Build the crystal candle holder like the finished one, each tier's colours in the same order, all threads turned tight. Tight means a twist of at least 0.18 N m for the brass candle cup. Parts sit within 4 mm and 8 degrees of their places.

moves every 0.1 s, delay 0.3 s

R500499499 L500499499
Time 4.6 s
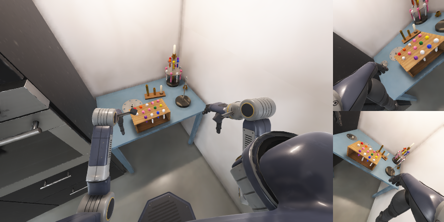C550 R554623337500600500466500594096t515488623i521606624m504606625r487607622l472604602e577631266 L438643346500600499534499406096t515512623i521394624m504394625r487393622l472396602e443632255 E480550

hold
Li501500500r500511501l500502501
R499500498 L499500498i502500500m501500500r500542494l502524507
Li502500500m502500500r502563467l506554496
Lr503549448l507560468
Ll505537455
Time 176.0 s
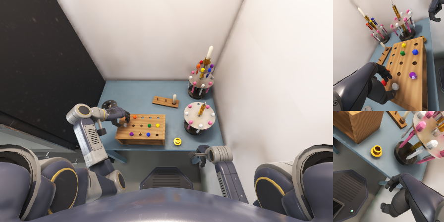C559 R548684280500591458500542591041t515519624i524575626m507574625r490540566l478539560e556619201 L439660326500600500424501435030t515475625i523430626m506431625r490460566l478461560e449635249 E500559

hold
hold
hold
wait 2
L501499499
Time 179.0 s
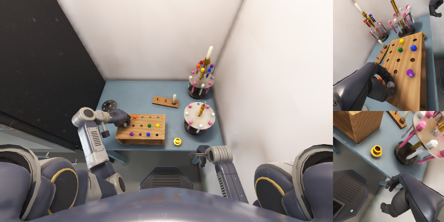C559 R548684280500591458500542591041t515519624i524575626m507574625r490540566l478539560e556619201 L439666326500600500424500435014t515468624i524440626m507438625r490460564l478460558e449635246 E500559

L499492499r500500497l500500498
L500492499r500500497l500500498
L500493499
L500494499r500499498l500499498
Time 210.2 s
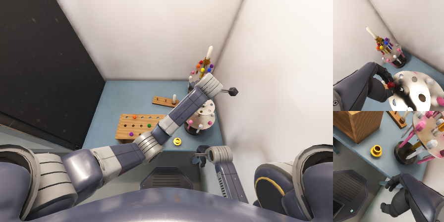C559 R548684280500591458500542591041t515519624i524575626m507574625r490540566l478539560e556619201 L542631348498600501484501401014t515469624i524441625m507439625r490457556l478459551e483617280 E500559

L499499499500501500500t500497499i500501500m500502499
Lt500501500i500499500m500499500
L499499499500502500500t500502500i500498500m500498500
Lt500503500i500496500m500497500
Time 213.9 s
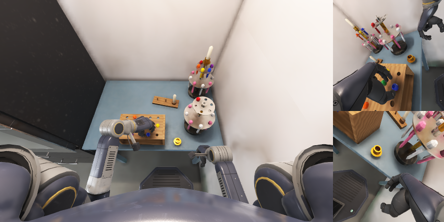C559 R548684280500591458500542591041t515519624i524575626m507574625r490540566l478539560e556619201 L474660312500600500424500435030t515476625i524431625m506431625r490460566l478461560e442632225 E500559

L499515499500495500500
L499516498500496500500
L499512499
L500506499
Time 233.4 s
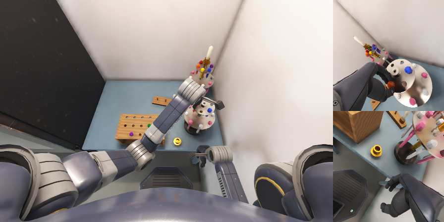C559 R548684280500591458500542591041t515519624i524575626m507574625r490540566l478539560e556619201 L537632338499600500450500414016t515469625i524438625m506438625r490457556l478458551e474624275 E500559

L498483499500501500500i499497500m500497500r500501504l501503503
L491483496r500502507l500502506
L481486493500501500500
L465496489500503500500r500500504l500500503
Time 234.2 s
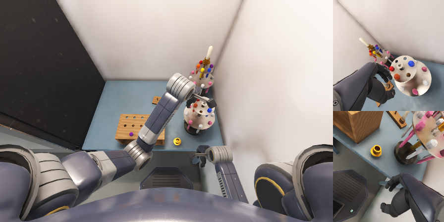C559 R548684280500591458500542591041t515519624i524575626m507574625r490540566l478539560e556619201 L526626335499600500446500416026t514473624i524433625m506432625r490459564l478461558e472625275 E500559

L445520483500506500500r500500501
L445521483500507500500
L446522483500507500500
L446523483500507501500
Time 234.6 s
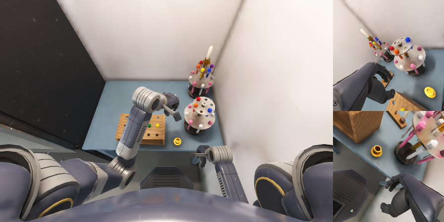C559 R548684280500591458500542591041t515519624i524575626m507574625r490540566l478539560e556619201 L502633328500600501438500421026t514473624i524433625m506432625r490460566l479461559e457633262 E500559

L446524484500507501500
L447525484500506500500
L448526484500505500500
L452525486500505501500
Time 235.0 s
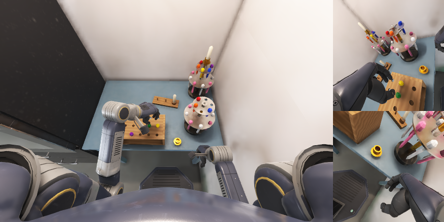C559 R548684280500591458500542591041t515519624i524575626m507574625r490540566l478539560e556619201 L478643321500600501430500428026t514473624i524433625m506432625r490460566l479461559e448635244 E500559

L459524488500504501500
L472521491
L484516494
L493508498500501501500
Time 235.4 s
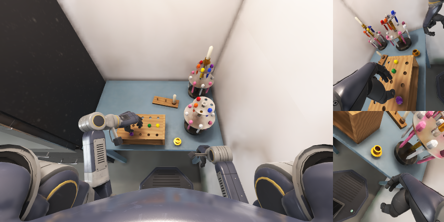C559 R548684280500591458500542591041t515519624i524575626m507574625r490540566l478539560e556619201 L457654314500600501425501434026t514473624i524433625m506432625r490460566l479461559e447633231 E500559

L498503499
hold
hold
hold
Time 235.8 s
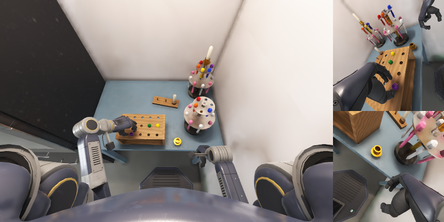C559 R548684280500591458500542591041t515519624i524575626m507574625r490540566l478539560e556619201 L450660312500600501424500435026t514473624i524433625m506432625r490460566l479461559e448633229 E500559

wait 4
L501500500
hold
L501499500
hold
hold
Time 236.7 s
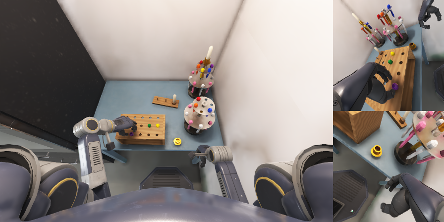C559 R548684280500591458500542591041t515519624i524575626m507574625r490540566l478539560e556619201 L450660312500600500424500435026t514473624i524433625m506432625r490460566l479461559e448633229 E500559

L500508499500496500500
L500515499500493500500
L500515499500495500500
L500511499
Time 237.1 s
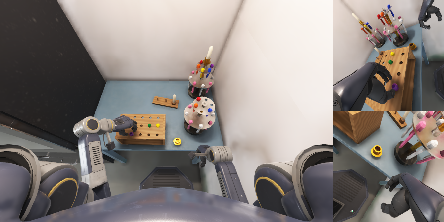C559 R548684280500591458500542591041t515519624i524575626m507574625r490540566l478539560e556619201 L451660313500600500424500435026t514473624i524433625m506432625r490460566l479461559e448633229 E500559

L500507499
L500502500
hold
hold
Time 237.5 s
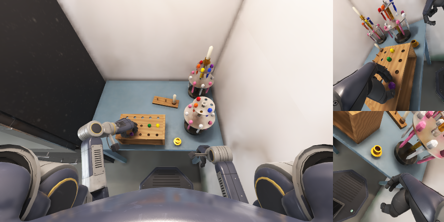C559 R548684280500591458500542591041t515519624i524575626m507574625r490540566l478539560e556619201 L451666313500600500428500430026t514473624i524433625m506432625r490460566l479461559e448632225 E500559

Lt501495500i500503500m501504500
Li500504500m501505500
Lt500495500i500504500m500505500
Lt500495500i500504500m500505500
Lt500498500i500504500m500503500
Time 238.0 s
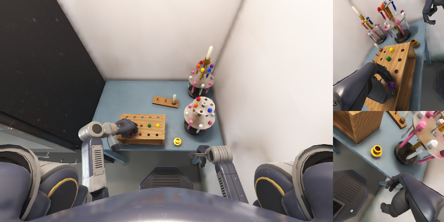C559 R548684280500591458500542591041t515519624i524575626m507574625r490540566l478539560e556619201 L451667313500600500428500430024t515472625i524433625m506433625r490460566l479461559e448632224 E500559

Lt500500499i500504500m500500499
Lt500495499i500501500m500503499
Lt501489497i499501499m500505498r500500498l500500498
L500499499r500500497l501500497
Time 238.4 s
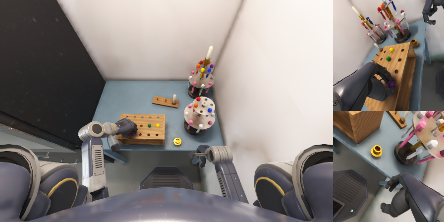C559 R548684280500591458500542591041t515519624i524575626m507574625r490540566l478539560e556619201 L451667313500600500428500430016t515469625i524438625m507438626r490460566l479461559e448632224 E500559

L500496499i499503499
L501494500m499505498r500500497l501499497
L501493500r500500497
L501493500i500504499r500500497l500500498
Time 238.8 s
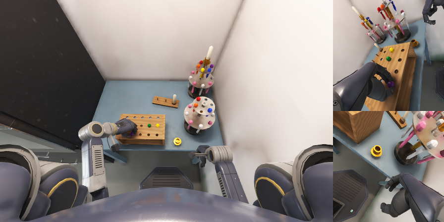C559 R548684280500591458500542591041t515519624i524575626m507574625r490540566l478539560e556619201 L451667313500600500428500430015t515467624i523438625m507438626r490460564l479461558e448632224 E500559

L500493499r500500497l500500498
L500494499l500500498
L500494500r500499497l500499498
L500494500t500490497l500499498
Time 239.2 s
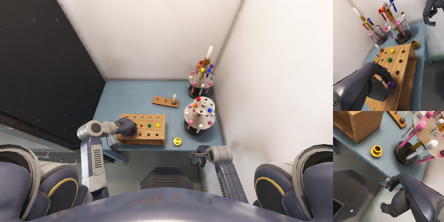C559 R548684280500591458500542591041t515519624i524575626m507574625r490540566l478539560e556619201 L451664313500600500428500430014t515467624i523438625m506438626r490460561l479460555e448632225 E500559

L500494499
L500493499i499505498m500506498r499499499l500499499
L500491499
L500488499r499499499
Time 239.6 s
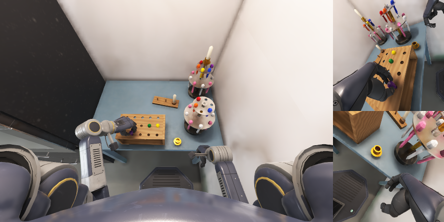C559 R548684280500591458500542591041t515519624i524575626m507574625r490540566l478539560e556619201 L451661313500600500428500430014t515467624i524438625m506438626r491459558l479460552e448632226 E500559

L500484500t501489497r500499499
L501480500
L504475500r500499499
L510470502
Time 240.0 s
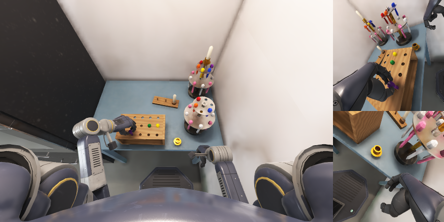C559 R548684280500591458500542591041t515519624i524575626m507574625r490540566l478539560e556619201 L451657312500600500428500430014t515467624i524438625m506439626r490458557l478459551e448633228 E500559

L525466506499501500500
L540463510
L549464512500501500500
L552466512
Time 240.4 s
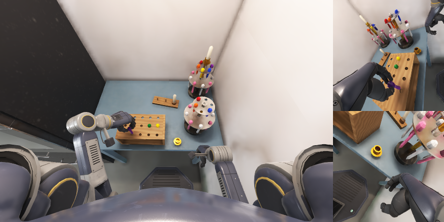C559 R548684280500591458500542591041t515519624i524575626m507574625r490540566l478539560e556619201 L453647313500600501429500430014t515467624i524438625m506438626r490457556l478459551e449634234 E500559

L553468512500501499500
L553470513500502499500e522493545
L554471513
L555472513500501500500
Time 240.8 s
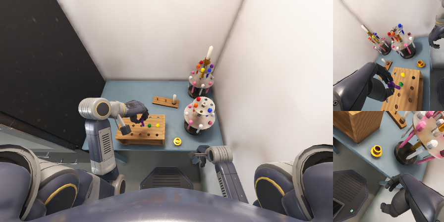C559 R548684280500591458500542591041t515519624i524575626m507574625r490540566l478539560e556619201 L472631318499600500428500431014t515467624i524438625m506439626r490457556l478459551e450635250 E500559

L555474513500501500500
L556475513
L557477514501501499500
L557479514501502499500
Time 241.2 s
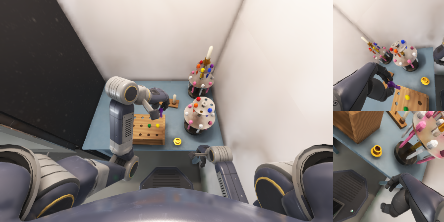C559 R548684280500591458500542591041t515519624i524575626m507574625r490540566l478539560e556619201 L496619324499600500426499432014t515467624i524438625m506439626r490457556l478459551e461630269 E500559

L557481514
L558483514
L558489514501501499500
L558496515
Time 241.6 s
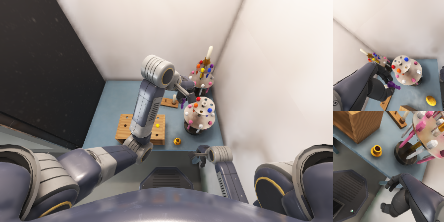C559 R548684280500591458500542591041t515519624i524575626m507574625r490540566l478539560e556619201 L521609331499600500425499434014t515467624i524438625m506438626r490457556l478459551e474620282 E500559

L551509513
L540521510
L522525506
L507522502
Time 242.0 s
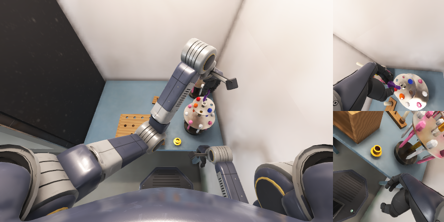C559 R548684280500591458500542591041t515519624i524575626m507574625r490540566l478539560e556619201 L547604337499600500424499435014t515467624i524438625m506438626r490457556l478459551e487608288 E500559

L500514500
L498505499500501500500
hold
hold
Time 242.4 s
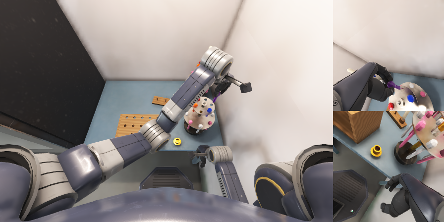C559 R548684280500591458500542591041t515519624i524575626m507574625r490540566l478539560e555619200 L559613341499600500424500435014t515467624i524438625m506438626r490457556l478459551e489607287 E500559

hold
hold
hold
hold
hold
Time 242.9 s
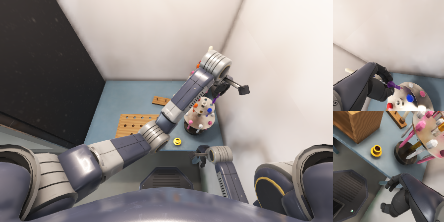C559 R548684280500591458500542591041t515519624i524575626m507574625r490540566l478539560e556619200 L559614341499600500424500435014t515467624i524438625m506438626r490457556l478459551e489608287 E500559

L498499499
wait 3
L498504497501500500500
L497509496502500500500
L498514496502500500500
L499518498
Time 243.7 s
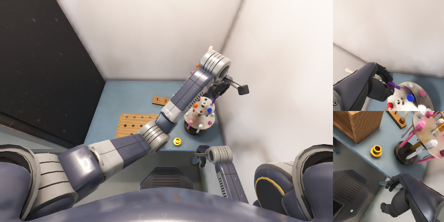C559 R548684280500591458500542591041t515519624i524575626m507574625r490540566l478539560e556619201 L559614341499600500424500435014t515467624i524438625m506438626r490457556l478459551e488608287 E500559

L499526499
L498532499
L498526499
L499515499
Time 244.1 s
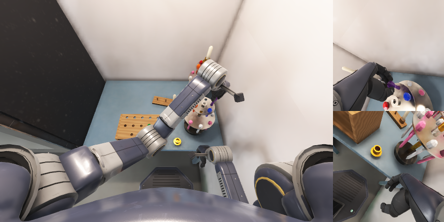C559 R548684280500591458500542591041t515519624i524575626m507574625r490540566l478539560e556619201 L558621340499600502424501435014t515467624i524438625m506438626r490457556l478459551e486612285 E500559

L499506499
hold
hold
Lt500492498i499504499m500505498
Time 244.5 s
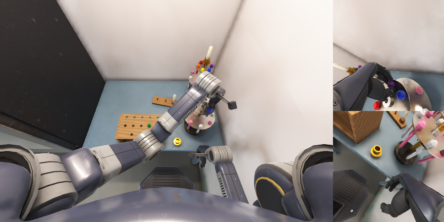C559 R548684280500591458500542591041t515519624i524575626m507574625r490540566l478539560e556619201 L558631340499600502424501435014t515467624i524438625m506438626r490457556l478459551e483616282 E500559

L499500499500501500500t500497499i500501499m500502499
L499500499500502500500t500501500i500499500m500499500
L499499499t500502500i500498500m500498500
L499499499500501500500t500503500i500497500m500496500
L499497499t500504500i500496500m500496500
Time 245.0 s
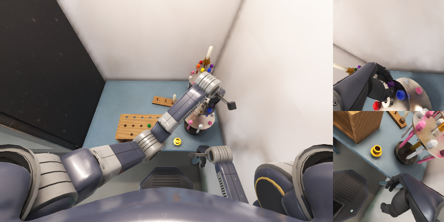C559 R548684280500591458500542591041t515519624i524575626m507574625r490540566l478539560e556619201 L558632340499600502423501436015t515468624i524438625m506438626r490457556l478459551e483616282 E500559

L499490499500501500500t500505500i500495501m500495500r500502504l500500503
L498481498i500497501r500501504l500501503
L490474496500501500500r500502507l501502506
L478473494500502500500l500501503
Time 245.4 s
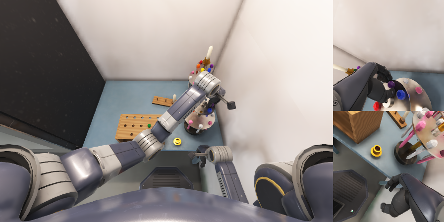C559 R548684280500591458500542591041t515519624i524575626m507574625r490540566l478539560e556619201 L558631340499600502422500437023t515472625i524434625m506434626r490457556l478459551e483616282 E500559

L461484491500504500500r500500503l500500503e487512495
L446498488500505500500r500500502l500500502
L440509487499506500500r500500502
L440516487499507500500r500500502
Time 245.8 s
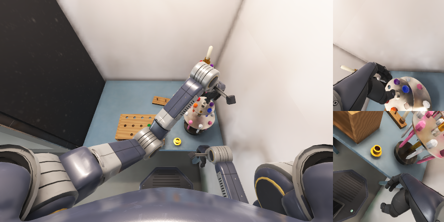C559 R548684280500591458500542591041t515519624i524575626m507574625r490540566l478539560e555619201 L552621338499600503420501440028t515475624i524432626m506431626r490460563l478460556e483615284 E500559

L442522488499508500500l501500501
L443526488499508500500r500500501
L445529488499508500500
L447531489499507501500l500501501
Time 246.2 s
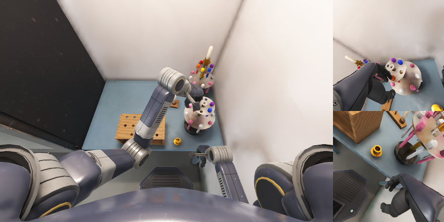C559 R548684280500591458500542591041t515519624i524575626m507574625r490540566l478539560e556619201 L527625333500600502415501447029t515475624i524432626m506431626r490460565l478460558e471624277 E500559

L449534489499507501500
L452537490499507500500
L460539492500505500500
L469539494500504500500
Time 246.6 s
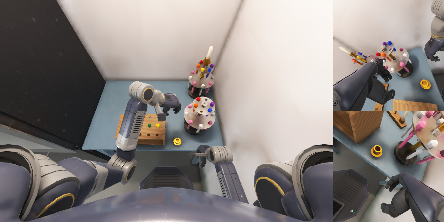C559 R548684280500591458500542591041t515519624i524575626m507574625r490540566l478539560e556619201 L503638329500600501410501457029t515475624i524432626m506431626r490460566l479461560e457632265 E500559

L482533495
L492523497500501501500
L498512499
hold
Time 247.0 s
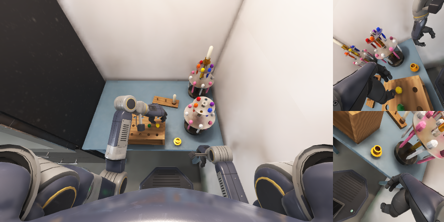C559 R548684280500591458500542591041t515519624i524575626m507574625r490540566l478539560e556619201 L487655326501600500407501464029t515475624i524432626m506431626r490460566l479461560e450635252 E500559

L500500499
hold
hold
hold
hold
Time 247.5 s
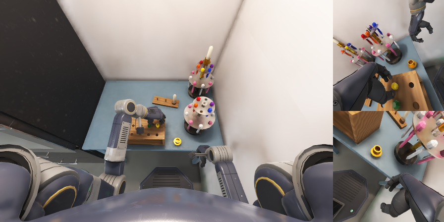C559 R548684280500591458500542591041t515519624i524575626m507574625r490540566l478539560e556619201 L486660325500600500406500465029t515475624i524432626m506431626r490460566l479461560e449635249 E500559

hold
hold
L501499499
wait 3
L501508500500491500500
L501515500500484500500
L501515499500488499500
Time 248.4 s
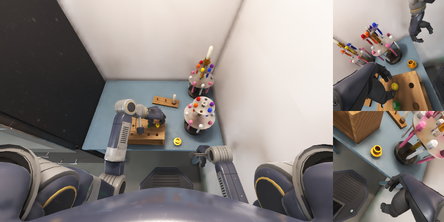C559 R548684280500591458500542591041t515519624i524575626m507574625r490540566l478539560e556619201 L487660325500600500406500465029t515475624i524432626m506431626r490460566l479461560e449635249 E500559

L500511499
L500506499500499500500
hold
hold
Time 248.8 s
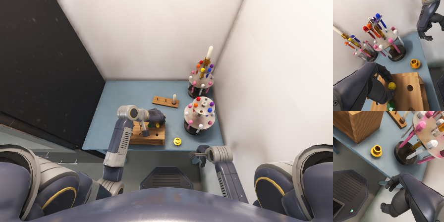C559 R548684280500591458500542591041t515519624i524575626m507574625r490540566l478539560e556619201 L487665326500600500413500450029t515475624i524432626m506431626r490460566l479461560e448635244 E500559

hold
Lt500495500i500506500m500506500
hold
Lt500495500i500506500m500506500
Lt500495500i500506500m500506500
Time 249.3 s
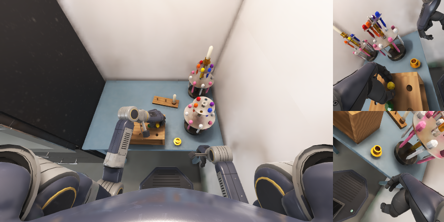C559 R548684280500591458500542591041t515519624i524575626m507574625r490540566l478539560e556619201 L487666326500600500413500450028t515474624i524432626m506431626r490460566l479461560e447635243 E500559

Lt500501500i500506500m500506500
Li500507499m500501499
Lt501494499i499502499m500502499
Lt501487497i499502499m500503498r500500498l500499498
